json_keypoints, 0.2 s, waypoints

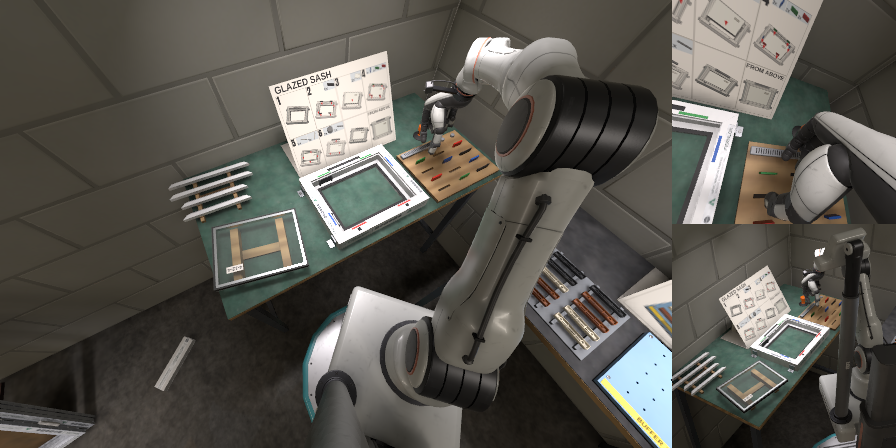R 711 86 109, -28 -10 -96, 89 36 -29, 38, tips 21 26 176, 21 108 178, 9 62 105, -14 58 94, -31 56 84. Base. Camera 5 178 698, 46 15 -87, 32 -95 0
{"arm": {"points": [743.9, 97.3, 223.8, 685.1, 75.4, 117.6, 736.3, 96.1, 100.6], "thumb": [21.4, 25.6, 176.3], "index": [21.2, 107.6, 178.2], "middle": [9.2, 61.8, 104.8], "ring": [-13.8, 57.5, 93.7], "little": [-30.6, 55.5, 84.2]}, "base": [0.0, 0.0, 0.000]}

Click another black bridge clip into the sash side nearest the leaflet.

{"arm": {"points": [766.2, 46.3, 222.6, 711.2, 41.4, 112.2, 767.2, 46.7, 99.2], "thumb": [21.4, 25.2, 176.3], "index": [21.2, 107.8, 178.2], "middle": [9.2, 61.8, 105.0], "ring": [-13.8, 57.5, 93.9], "little": [-30.3, 54.8, 83.5]}, "base": [0.1, 0.1, 0.000]}
